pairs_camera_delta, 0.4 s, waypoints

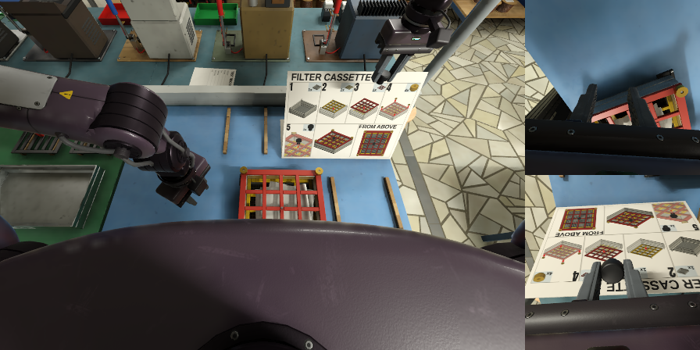R 313 -257 509, 0 41 91, -100 3 -1, 28. L -168 48 514, 0 42 91, 49 -79 36, 40. Base. Camera 668, 0 -42 -91

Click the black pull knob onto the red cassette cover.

R: position x=+0 y=-1 z=+2 rotation rx=-0.1 ry=+0.0 rz=+0.0 grip=-28 | L: position x=+0 y=-1 z=+2 rotation rx=-0.1 ry=+0.0 rz=+0.0 | base forward=-93 left=+1 turn_left=-0.2
